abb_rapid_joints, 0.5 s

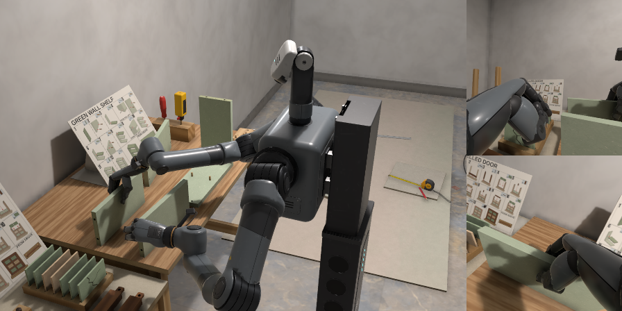R joints 45 17 -46 81 23 -63 63, 670 52 99, 0 33 -94, 100 1 0, 11, tips 17 32 122, 25 59 124, 6 60 124, -14 60 120. L joints -10 63 -40 122 -61 -55 149, 499 225 135, 79 -28 -54, -59 -56 -57, 0, tips 23 -44 81, 23 -47 124, 6 -44 75, -13 -40 67. Torso joints 622. Base. Camera -290 1264 1092, 35 -80 -48, -92 -39 -1
T_ROB_R: MoveAbsJ [45.1,16.8,-46.3,81.5,23.1,-63.1,63.2], vmax, fine, tool0;
T_ROB_R: g_MoveTo 10.9;
T_ROB_R: Set_thumb [16.6,31.9,122.5];
T_ROB_R: Set_index [24.6,59.0,124.4];
T_ROB_R: Set_middle [5.6,59.6,124.3];
T_ROB_R: Set_ring [-13.7,60.0,120.4];
T_ROB_L: MoveAbsJ [-10.5,62.7,-39.8,122.5,-61.5,-54.6,149.1], vmax, fine, tool0;
T_ROB_L: g_MoveTo 0.0;
T_ROB_L: Set_thumb [23.3,-43.7,80.8];
T_ROB_L: Set_index [23.4,-46.7,123.6];
T_ROB_L: Set_middle [5.6,-44.0,75.1];
T_ROB_L: Set_ring [-13.1,-40.3,66.9];
Set_torso [621.6];
Set_base [0.0,0.0,0.0];

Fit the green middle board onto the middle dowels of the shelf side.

T_ROB_R: MoveAbsJ [48.7,19.0,-44.0,87.8,25.0,-70.3,60.2], vmax, fine, tool0;
T_ROB_R: g_MoveTo 0.0;
T_ROB_R: Set_thumb [26.1,81.9,89.0];
T_ROB_R: Set_index [21.6,26.0,104.5];
T_ROB_R: Set_middle [5.6,40.6,114.2];
T_ROB_R: Set_ring [-12.8,53.3,118.2];
T_ROB_L: Set_thumb [23.3,-44.0,80.9];
T_ROB_L: Set_index [22.9,-46.5,123.9];
T_ROB_L: Set_middle [5.6,-44.0,75.0];
T_ROB_L: Set_ring [-13.1,-39.8,66.3];
